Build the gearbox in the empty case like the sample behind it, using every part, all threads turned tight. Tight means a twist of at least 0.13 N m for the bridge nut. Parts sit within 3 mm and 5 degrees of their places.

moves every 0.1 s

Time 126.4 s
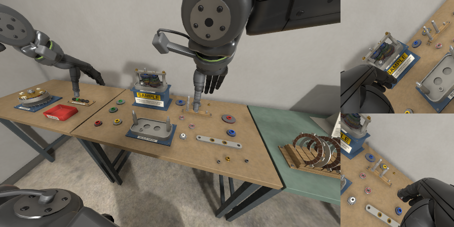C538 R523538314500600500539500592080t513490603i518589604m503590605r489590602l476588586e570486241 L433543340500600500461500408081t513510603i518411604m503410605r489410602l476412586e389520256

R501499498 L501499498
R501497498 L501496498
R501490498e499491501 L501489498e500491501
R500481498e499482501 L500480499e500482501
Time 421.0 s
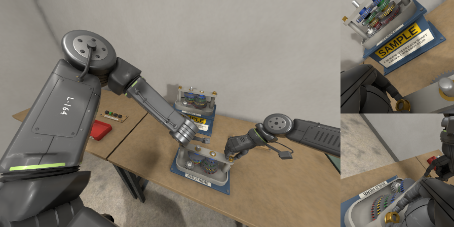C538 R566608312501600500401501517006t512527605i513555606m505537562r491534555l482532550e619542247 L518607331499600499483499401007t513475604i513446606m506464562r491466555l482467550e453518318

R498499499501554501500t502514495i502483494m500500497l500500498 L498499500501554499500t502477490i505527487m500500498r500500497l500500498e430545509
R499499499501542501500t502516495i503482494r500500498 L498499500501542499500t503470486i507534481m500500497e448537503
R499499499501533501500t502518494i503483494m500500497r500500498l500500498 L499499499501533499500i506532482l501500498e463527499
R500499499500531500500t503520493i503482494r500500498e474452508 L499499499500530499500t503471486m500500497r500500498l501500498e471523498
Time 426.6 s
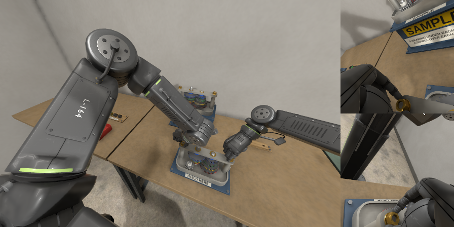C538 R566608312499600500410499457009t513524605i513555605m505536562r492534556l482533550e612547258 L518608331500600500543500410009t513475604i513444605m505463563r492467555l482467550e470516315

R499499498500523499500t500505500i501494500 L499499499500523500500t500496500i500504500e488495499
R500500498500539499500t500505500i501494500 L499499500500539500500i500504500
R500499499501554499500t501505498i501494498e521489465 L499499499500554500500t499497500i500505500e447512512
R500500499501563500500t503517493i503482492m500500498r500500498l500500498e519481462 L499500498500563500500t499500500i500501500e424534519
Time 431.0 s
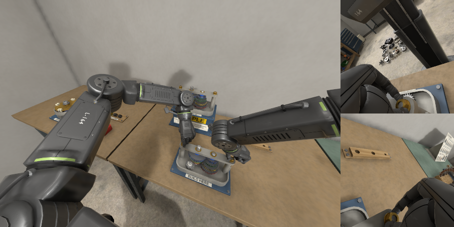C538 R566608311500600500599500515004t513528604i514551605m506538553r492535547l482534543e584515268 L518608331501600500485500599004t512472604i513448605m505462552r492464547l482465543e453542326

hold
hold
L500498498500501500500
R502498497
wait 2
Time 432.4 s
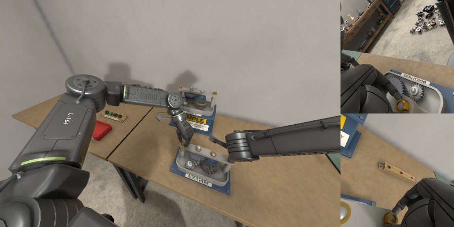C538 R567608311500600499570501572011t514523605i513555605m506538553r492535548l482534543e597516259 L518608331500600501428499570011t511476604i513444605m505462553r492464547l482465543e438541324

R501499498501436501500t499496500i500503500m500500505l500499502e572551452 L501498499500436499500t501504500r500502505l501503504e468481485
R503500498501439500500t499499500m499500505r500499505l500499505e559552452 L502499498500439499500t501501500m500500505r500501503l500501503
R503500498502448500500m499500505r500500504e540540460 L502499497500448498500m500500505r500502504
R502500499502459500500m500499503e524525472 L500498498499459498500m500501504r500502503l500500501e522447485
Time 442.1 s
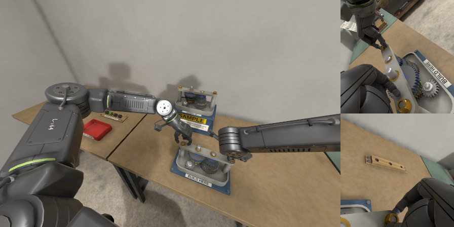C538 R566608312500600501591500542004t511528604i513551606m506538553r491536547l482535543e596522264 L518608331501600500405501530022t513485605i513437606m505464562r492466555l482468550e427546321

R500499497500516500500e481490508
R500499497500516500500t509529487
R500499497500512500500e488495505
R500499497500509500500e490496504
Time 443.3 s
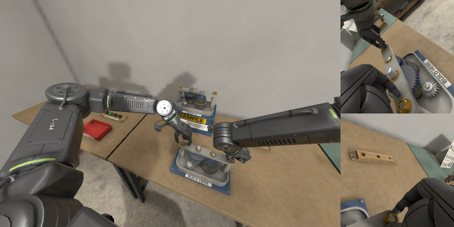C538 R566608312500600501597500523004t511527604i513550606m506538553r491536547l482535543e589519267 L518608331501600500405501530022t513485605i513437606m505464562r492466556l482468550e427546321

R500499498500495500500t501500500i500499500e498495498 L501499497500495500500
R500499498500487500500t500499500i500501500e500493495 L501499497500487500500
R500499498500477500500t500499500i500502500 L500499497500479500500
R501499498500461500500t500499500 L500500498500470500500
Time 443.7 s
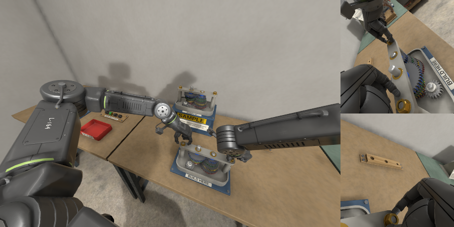C538 R566608312500600501591499542008t510525605i513553606m506538553r491536547l482535543e590516265 L518608331501600500401501512022t513485605i513437606m505464562r492466556l482468550e426544320

R501500498500446500500t500498500i500502500 L500499498500466500500
R500500498500437500500t501492499i500507499m500499504r500499503l500498502e557519463 L502499498500475500500
R500500498500433500500t502488499i500510499l500499502e569540455
R501500499501433500500t502491500m500499506r500498506l501498505e569552449 L502499498500496500500
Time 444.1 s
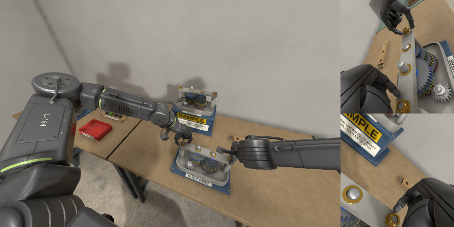C538 R566608312500600499536501593020t512516604i513561605m506537556r491535549l481534545e607522254 L518608331501600500401501485022t513485605i513437606m505464562r492466556l482468550e426538319

R503499499502437500500t501496500i500504500m500500505r500500504l501499503e553549451
R502498499502456500500t501500500m500500505r500500502l500500502e532534466
R501498499502477500500r500500502l500500501
Rt500501500l500500501
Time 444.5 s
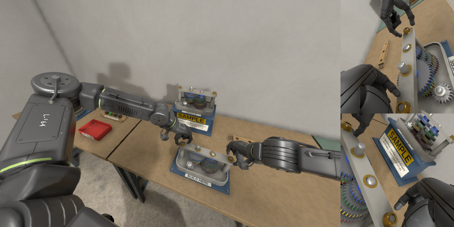C538 R566608312500600501487499599022t513515604i513563605m506536562r492534553l482533548e620534241 L518608331501600500401501485022t513485605i513437606m505464562r492466556l482468550e425538319

R499500500l500500501
Rr500500502l500500501
Rl500500501
hold
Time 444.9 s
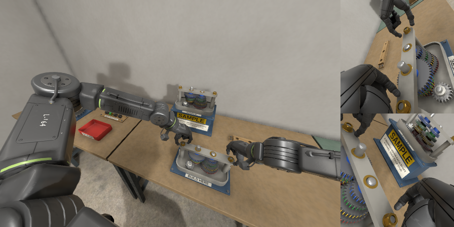C538 R566608312500600501486499599022t513515604i513563605m506536562r492534555l482533549e621535241 L518608331501600500401501485022t513485605i513437606m505464562r492466556l482468550e425538319

Rl501500501
hold
R499499499500503500500t500505500i500495500 L499500499t500495500i500507500
R499499498500509500500
R499499498500513500500i500495500 L499500499t500495500i500507500
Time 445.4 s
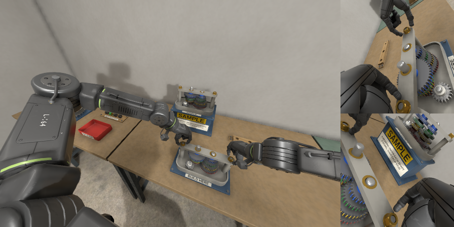C538 R566608312500600501493499600016t513519604i513559605m506536562r492534556l482533550e621535241 L518608331501600500401501485015t513481605i513442606m506464562r492466556l482468550e425538319

R499499498500513500500t500504500i500495500 Lt500496500i500507500
R500500499500510500500i500495500 L499499499t500496500i501507500
Rt500503500i500495500 Lt500496500i501507500
Rt500504500i500495500 Lt499496500i500503499
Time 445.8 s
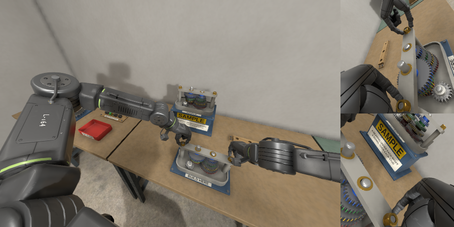C538 R566608312500600501504499600010t513522604i513554605m506536562r492534556l482533550e620536243 L518608331501600500401501485009t513476605i513447607m506464562r492466556l482468550e425538319

Rt500504500i500495500 Lt500495500
R499499498t500504500i500494500 Lt500495500
Rt500504500i500500499 Lt500499499i500504499
Rt500506498i501491497 Lt501488496i503516495m500500499r500500499l500499499
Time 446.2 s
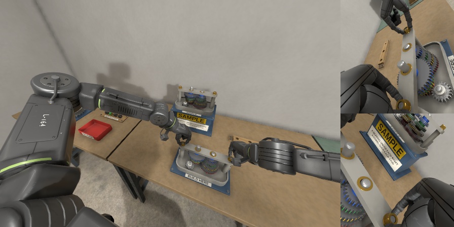C538 R566608312500600501504499600006t512526605i513553606m506536562r492534556l482533550e620535243 L518608331501600500401501485006t513474605i513447606m506464562r492466556l482468550e425538319

Rt502517494i504479491m500500498r500500498l500500499 Lt502476490i505528488m500500497r500500497l501500498
Rt504528487i507469484m500500497l500500498 Lt504469485i507534481
Rt504530485i507467481r500500497 Lm500500497l501500498
R499499498501504500500i507468482m500500497l501500498 L499499498500503500500t504469484m500500497r500500498l500500498
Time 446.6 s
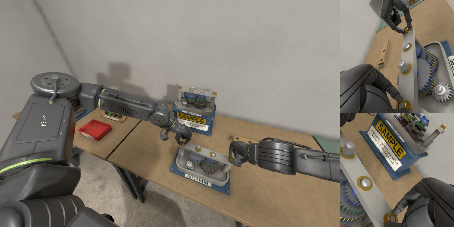C538 R566608312500600501504499600003t513528604i513551605m506537559r492534553l482533548e620535243 L518608331501600500401501485004t513473604i513450606m506463559r492466553l483467547e425538319

R499499499501511500500r500500498l501500498 L499499499500510500500r500500498
R498499499500517500500m500500497r500500498 L499499499500517500500m500500497r500500498l500500498
R498499499500520500500r500500498l500500498e491499516 L499499499500520500500
R498499499500521500500 L499499499500521500500m500500498r500500498l500499498
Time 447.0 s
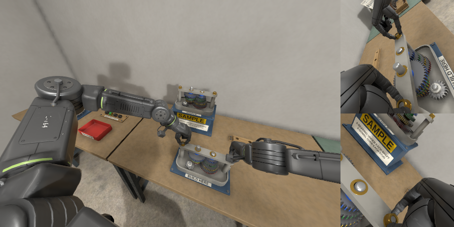C538 R566608312500600501524499597003t510527604i513550605m506537556r492534551l482533546e618536246 L518608331500600500400500504003t516472604i513449606m506463555r492467551l482467545e425541319

R499499499500521500500t507530485m500500498r500500498l500500498 L499499499500521500500t501470485m500500498r500500498
R499499498500521500500e488496517 L500499498500521499500
R499499498500521500500e484488518 L500499498500521499500
R499499498500517500500t511530485m500501498r500501498l500501499 L499499497500518500500t497470485m500499499r500499499l500499499
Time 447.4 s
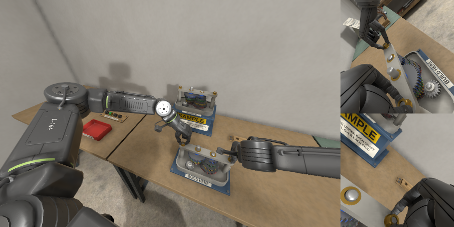C538 R566608312500600501549499587002t506528603i514549605m506537554r492534549l482533544e614534252 L518608331501600500404501530003t519472604i513449606m506463554r492467549l482466544e426545320

Re490491509 L499499497
R500498497500504500500t515530485i506470483
Lt494471485i507533480m500500499r500499499
hold
Rt516531484r500501499l500501499
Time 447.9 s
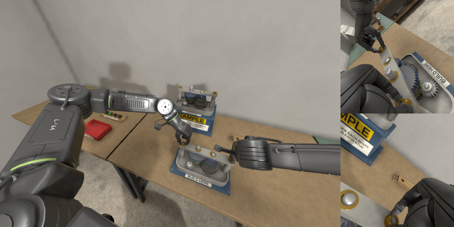C538 R566608312500600502554499584003t506528603i514549605m506538553r492535548l482534543e611532254 L518608331501600499406501535003t520471604i513449606m506462553r492465548l482465543e427547321

R500499498500504500500e496497504 L499499497501504500500t492471485i507534480r500499499
R500499498500511500500e488491510 L499499497501511500500
R499499498500515500500t517531484e482486514 L499499497500514500500
R499499498500516500500e480484514
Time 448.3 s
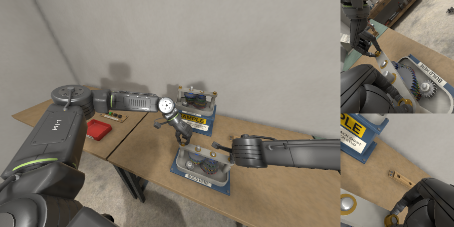C538 R566608312500600502564499577003t506528603i514549605m506538553r492536547l482535542e608529256 L518608331501600500411501546003t520471604i513449606m506462552r492464547l482465543e429548321

R500499498500512500500 Lt491471485
Rt519531483i506471483e490492506 L499499497
Lt490471485i507534479
hold
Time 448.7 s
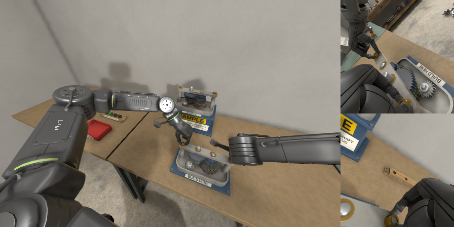C538 R566608312500600502569499572003t506528603i514549605m506538553r492536547l482535542e604525258 L518608331501600499412502547003t520471604i513449606m506462552r492464547l482465543e429548322

Rt520532483i506471484 Lt489471485i507535479
hold
L500499498500500500500
Lt488471485
hold
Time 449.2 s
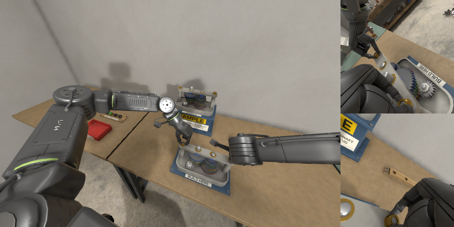C538 R566608312500600502569499572003t506528603i514549605m506538553r492536547l482535542e604525258 L518608331502600499411502547003t520472604i513449606m506462552r492464547l482465543e429548322

hold
Rt514520492i503481492 Lt493481493i504523490
Rt502504499i500497499 Lt498497499i501504499
Rt500499500i501501500 Lt500501500i500499500
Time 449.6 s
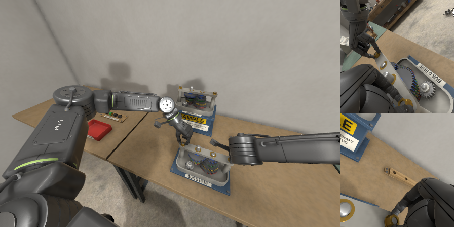C538 R566608312500600502569499572005t505527603i513550606m506538553r492536547l482535542e604525259 L518608331502600499411502546005t521472604i513448606m506462552r492464547l482465543e429548322

Rt501499500i501501500 Li500499500
Rt501498500i500501500 Lt499502500i500499500
Rt501497500i499501500 Lt499502500i500499500
Rt502493500i499506499m500499503r500500501l500499502 Lt497507500i500494499m500501502r500500501l500500501
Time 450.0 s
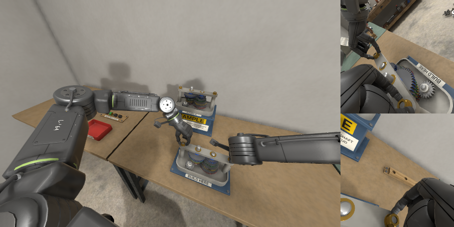C538 R566608312500600502570499572009t506524603i514554606m506538553r492536547l482535542e604525259 L518608331502600499412502547009t520475604i513445606m506462552r492464547l482465543e430549322

R500499499t505492501i499510499m500499506r500499503 Lt495510500i500490498m500501503r500501503l500501503
Rt505494501i499510499m500499506r500497504l500498505 Lt495507500i500493499m500501507r500503504l501502503
Rt504497501i499505500m499500505r500499505l500500503 Lt496504500i500497500m499500507r500501505l501501504
R500497499t503499500i500500501m499500504l500500502 L499496499t497501500l500500503
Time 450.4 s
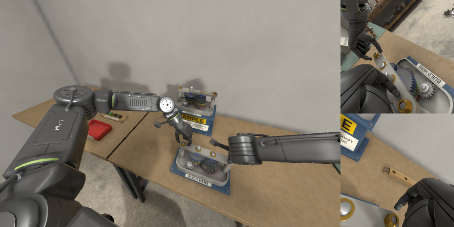C538 R566608312500600502570499572020t511517604i513563605m505536560r492534552l482534547e604525259 L518608331501600499412502547020t514483604i513438605m505464560r492466552l482467547e430549322

R500491499t502500500i500499500r500500502l500500501e494487498 L499489498501501501500m500500503r500500503l500500503
R502483497r500500503l501499503e493480493 L496482498501499501500m500500502
R506476492500498500500i500499500e500477483 L490476498500495500500r500500502
R514474484500494500500 L479474499500489500500l500500501
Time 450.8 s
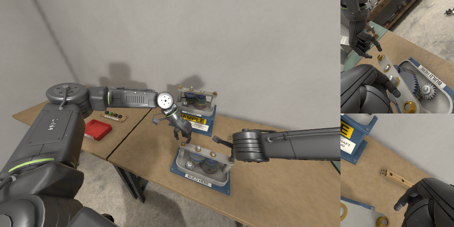C538 R567602311500600502569499573019t512517604i513562605m505536562r492534555l482533549e603519256 L516602331501600500410501544020t513483604i513438605m505464562r492466555l482467549e428546321

R526475474500489500500 L465475499500482500500
R536476465499485499500e543503434 L453478499500476500500
R542477459499482499500e548517419 L446479499500472500500
R541479459500482500500e546534413 L446479499499472500500
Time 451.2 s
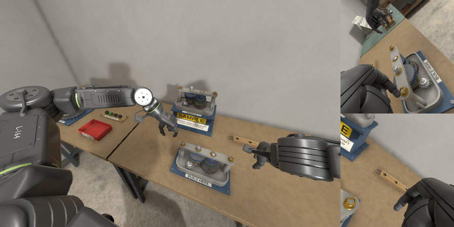C538 R580593299500600501554499584019t512517604i513562606m505536562r492534555l482533550e617519234 L499593332501600501401501515020t513483604i513438605m505464562r492466555l482467550e410544311

R537482464500483500500e536541419 L451481500499475501500
R531486471500487500500e524542433 L460485500499479501500
R522490480499490499500e513533455 L470489501500484501500
R514493487499494499500e507523471 L479493501500489501500
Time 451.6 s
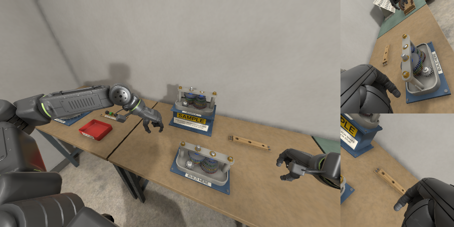C538 R590588290500600502539499592019t512517604i513562606m505536562r492534555l482533550e627534209 L485588333501600500400501490020t513483604i513438605m505464562r492466555l482467550e397547299

R508495492500496499500 L487496501500494501500
R504497495 L493498500
L497498499500499500500
hold
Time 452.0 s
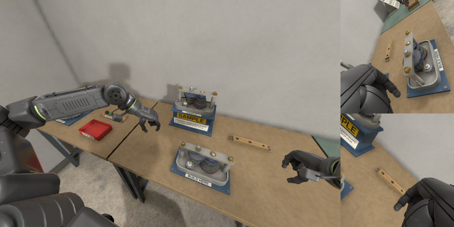C538 R592587288500600502537498593019t512517604i513562606m505536562r492534555l482533550e628537204 L483587333501600500401501486020t513483604i513438605m505464562r492466555l482467550e394549296

R500500499
hold
hold
hold
